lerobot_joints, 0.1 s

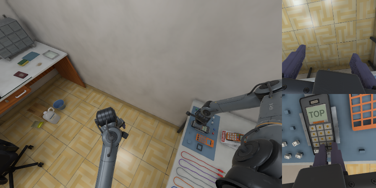R joints 5 83 -69 93 -30 -21 -107, 165 -590 842, -5 -20 -98, -35 92 -17, 12. L joints 28 -13 -46 85 27 -115 21, 456 -81 1074, 0 0 -100, 0 -100 0, 94. Torso joints 606. Base. Camera 213 -49 1729, 43 -39 -82, -68 -74 0
{"right_j1.pos": 4.6, "right_j2.pos": 82.8, "right_j3.pos": -68.7, "right_j4.pos": 93.0, "right_j5.pos": -29.8, "right_j6.pos": -21.1, "right_j7.pos": -107.5, "right_grip.pos": 13, "left_j1.pos": 27.7, "left_j2.pos": -12.5, "left_j3.pos": -45.5, "left_j4.pos": 84.5, "left_j5.pos": 27.5, "left_j6.pos": -115.2, "left_j7.pos": 20.6, "left_grip.pos": 100, "t1.pos": 606.3, "forward.pos": 0.0, "left.pos": 0.0, "turn_left.pos": 0.0}

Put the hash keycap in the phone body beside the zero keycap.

{"right_j1.pos": 4.6, "right_j2.pos": 82.3, "right_j3.pos": -68.8, "right_j4.pos": 92.4, "right_j5.pos": -29.7, "right_j6.pos": -21.1, "right_j7.pos": -107.7, "right_grip.pos": 10, "left_j1.pos": 27.7, "left_j2.pos": -12.5, "left_j3.pos": -45.5, "left_j4.pos": 84.6, "left_j5.pos": 27.5, "left_j6.pos": -115.2, "left_j7.pos": 20.6, "left_grip.pos": 100, "t1.pos": 606.2, "forward.pos": 0.1, "left.pos": 0.2, "turn_left.pos": 0.0}
